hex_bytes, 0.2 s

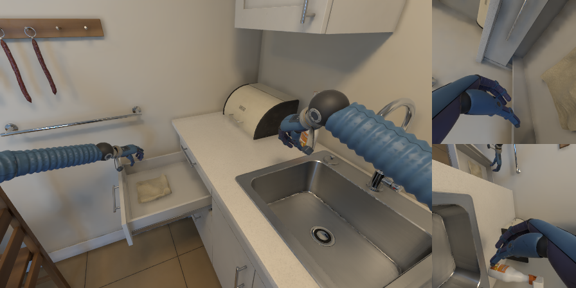R 275 370 611, 40 85 36, -67 0 74, 18, tips 15 25 144, 23 58 142, 6 58 142, -11 58 138. L -458 700 976, -5 90 44, -67 30 -68, 37, tips 15 -15 145, 23 -68 142, 6 -68 142, -11 -68 138. Camera 1457, 0 51 86, 100 0 0

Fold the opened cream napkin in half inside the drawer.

800804802800800801D958008008008008008008008008008008008008AE7F679977E8266BDAD1800800800800800800800800800800800800
